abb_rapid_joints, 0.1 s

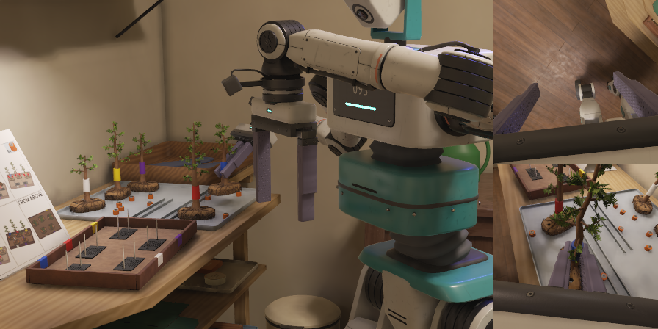R joints 136 143 -88 68 100 -102 -84, 123 -682 94, 79 22 -58, 27 -96 0, 14. L joints 106 42 -86 109 -74 99 -111, 408 166 231, 0 0 -100, 0 -100 0, 128. Torso joints 362. Base. Camera 1029 1283 559, -44 -88 -20, -89 45 -2
T_ROB_R: MoveAbsJ [135.9,142.9,-88.4,67.6,100.3,-101.8,-84.2], vmax, fine, tool0;
T_ROB_R: g_MoveTo 13.8;
T_ROB_L: MoveAbsJ [106.2,42.0,-86.4,109.2,-73.8,99.4,-111.0], vmax, fine, tool0;
T_ROB_L: g_MoveTo 128.0;
Set_torso [361.6];
Set_base [0.0,0.0,0.0];

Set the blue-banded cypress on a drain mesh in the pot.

T_ROB_R: MoveAbsJ [130.5,138.0,-86.1,67.5,106.2,-102.6,-80.0], vmax, fine, tool0;
T_ROB_R: g_MoveTo 9.0;
T_ROB_L: MoveAbsJ [106.2,42.1,-86.4,109.2,-73.8,99.4,-111.0], vmax, fine, tool0;
Set_base [-0.1,0.1,0.0];
